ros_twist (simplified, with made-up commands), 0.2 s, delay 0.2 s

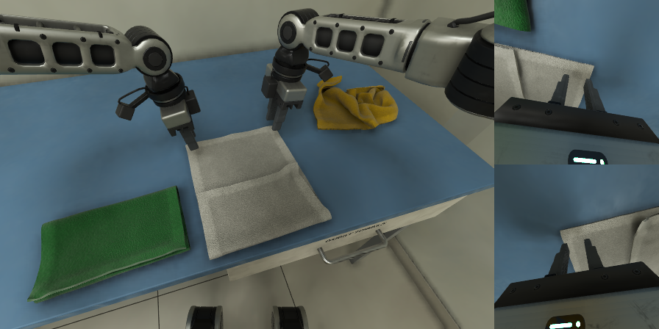R 550 -66 853, -4 13 -99, -95 -31 0, 30. L 485 131 852, 4 -13 -99, 95 31 0, 30. Base. Head 0 52. Camera 115 0 1228, 62 0 -79, 0 -100 0

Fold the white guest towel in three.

right_twist: {linear: {x: 0.052, y: 0.027, z: -0.057}, angular: {x: 0.00, y: 0.00, z: 0.00}}
right_gripper: {position: 0.030}
left_twist: {linear: {x: 0.052, y: 0.016, z: -0.058}, angular: {x: 0.00, y: 0.00, z: 0.00}}
left_gripper: {position: 0.030}
cmd_vel: {linear: {x: 0.000, y: 0.000}, angular: {z: 0.00}}
head: {pan: 0.00, tilt: 0.00}
